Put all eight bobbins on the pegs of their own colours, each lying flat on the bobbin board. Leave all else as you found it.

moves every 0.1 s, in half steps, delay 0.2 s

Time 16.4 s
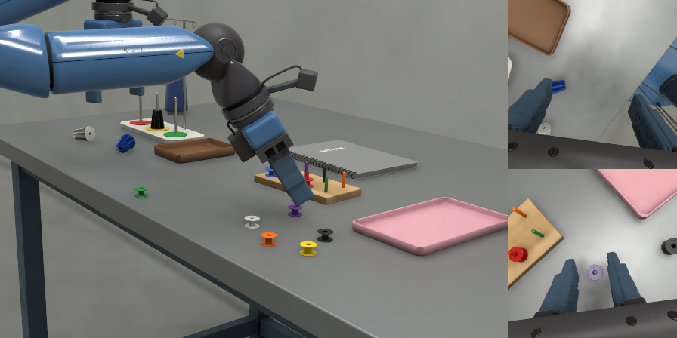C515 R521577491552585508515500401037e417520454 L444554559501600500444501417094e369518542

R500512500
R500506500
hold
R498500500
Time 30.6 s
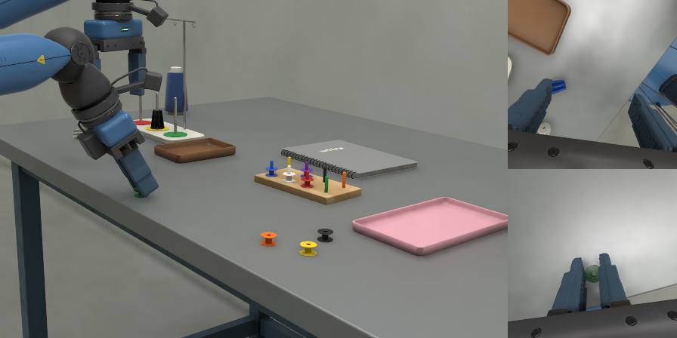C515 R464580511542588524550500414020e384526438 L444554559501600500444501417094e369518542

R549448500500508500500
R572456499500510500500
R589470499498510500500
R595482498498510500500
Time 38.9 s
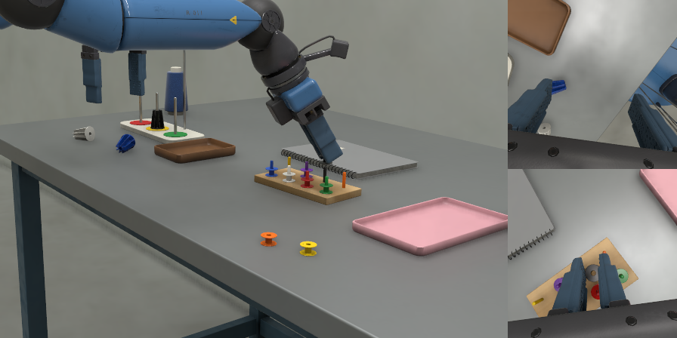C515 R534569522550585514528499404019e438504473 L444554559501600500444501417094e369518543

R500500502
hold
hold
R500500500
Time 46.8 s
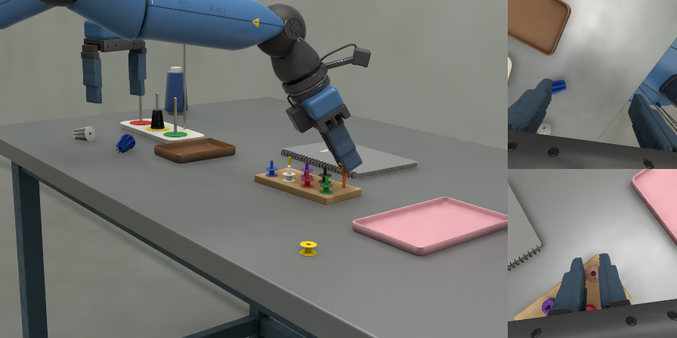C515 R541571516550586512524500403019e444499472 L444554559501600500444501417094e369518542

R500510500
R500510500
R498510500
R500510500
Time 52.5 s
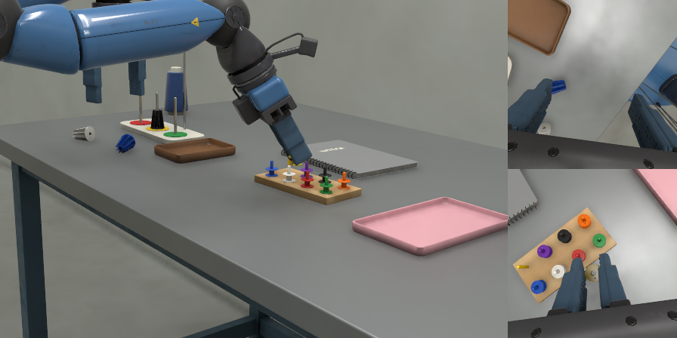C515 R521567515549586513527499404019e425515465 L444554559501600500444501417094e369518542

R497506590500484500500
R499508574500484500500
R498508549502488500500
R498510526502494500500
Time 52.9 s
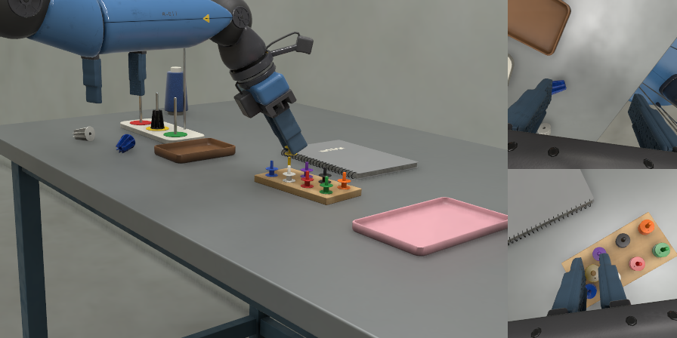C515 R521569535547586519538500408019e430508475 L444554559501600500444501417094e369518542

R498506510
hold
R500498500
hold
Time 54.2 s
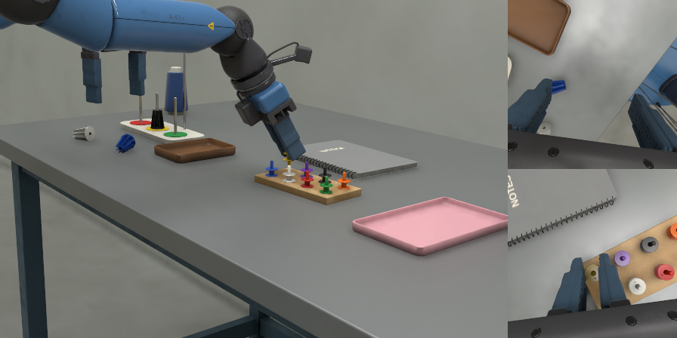C515 R521573539547586521541500409019e432505478 L444554559501600500444501417094e369518542

R498510500
R499510498
R500510500
R500512500500498498510
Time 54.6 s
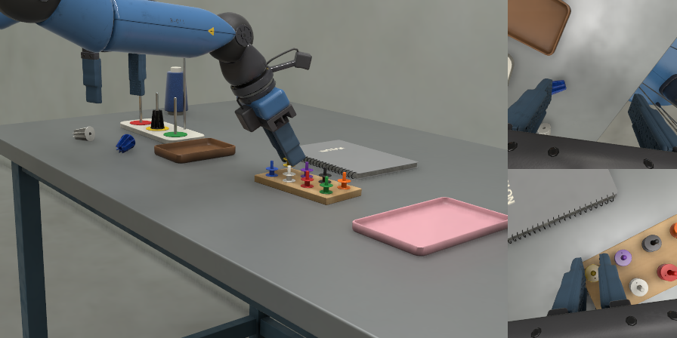C515 R521576539547586521541500409019e433505478 L444554559501600500444501417094e369518542

R498508500500498500508
R498502500500500500500
R500498500
hold
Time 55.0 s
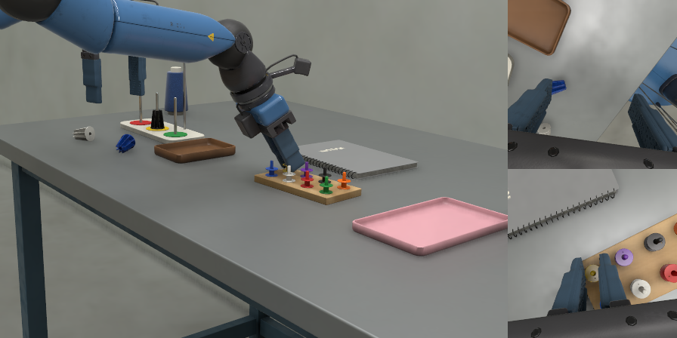C515 R521577539547586522541500409019e433505478 L444554559501600500444501417094e369518542

hold
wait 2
R500488500
R500472500
R498450500
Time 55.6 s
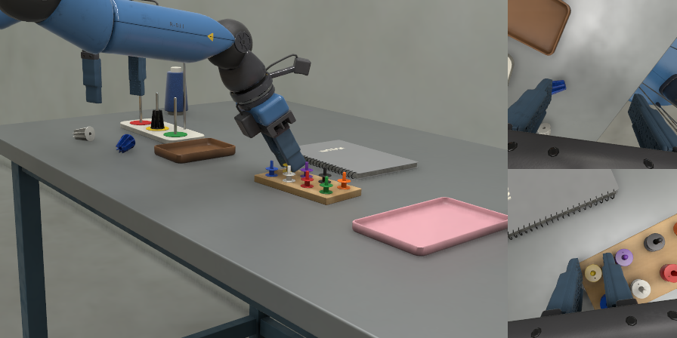C515 R521577539547586521541500409027e433505478 L444554559501600500444501417094e369518542

R497432497500500500540
R489424495500500500540
R476428490500500500540
R461452482500500500540
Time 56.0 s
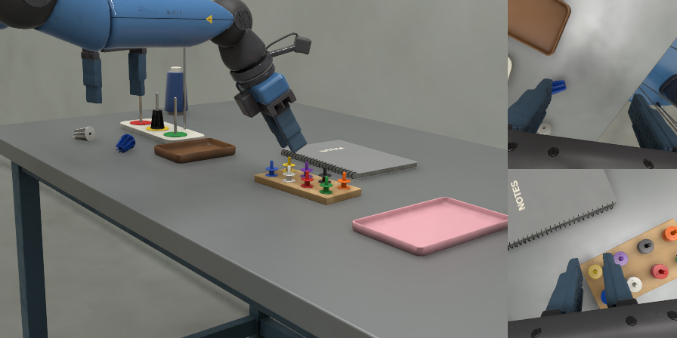C515 R520565538547586522541500409027e430508475 L444554559501600500444501417094e369518543

R452480478498500501540
R461496482498500501540
R476500488500500500530
hold
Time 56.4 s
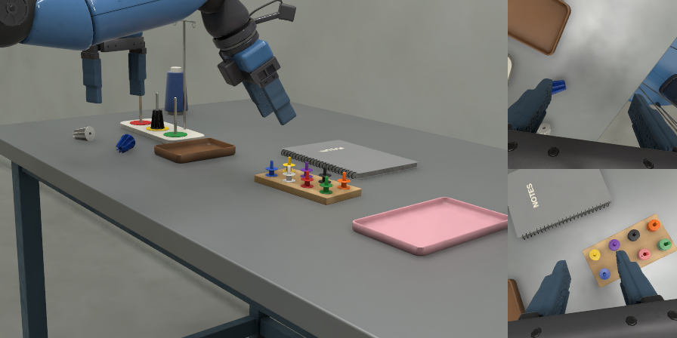C515 R511556535547586521542500409067e422514471 L444554559501600500444501417094e369518543

hold
R500500500
hold
R498500500
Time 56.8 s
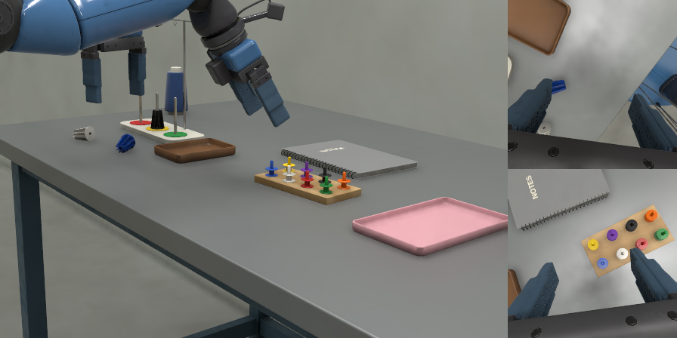C515 R509556534547586522542500409094e421515470 L444554559501600500444501417094e369518542

hold
hold
hold
hold
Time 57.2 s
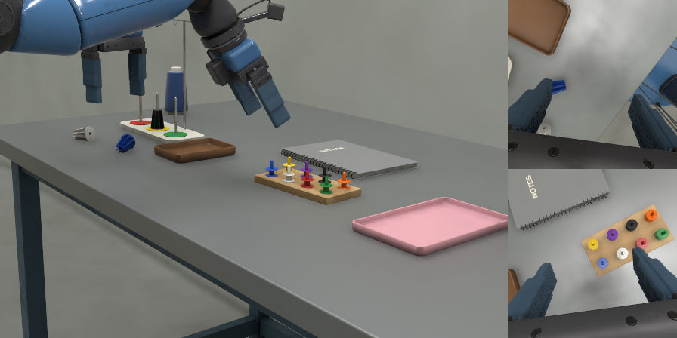C515 R509556534547586521542500409094e421515470 L444554559501600500444501417094e369518542

hold
hold
hold
hold
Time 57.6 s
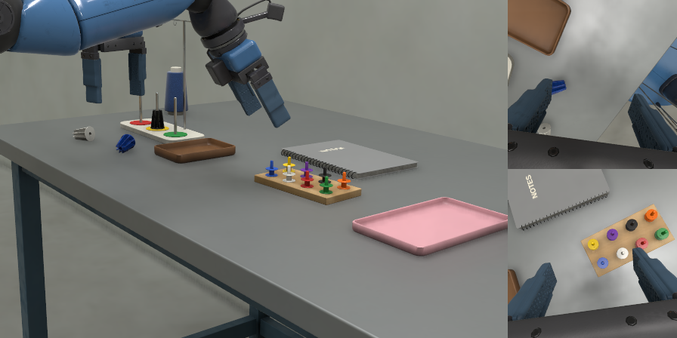C515 R509556534547586521542500409094e421515470 L444554559501600500444501417094e369518542

done
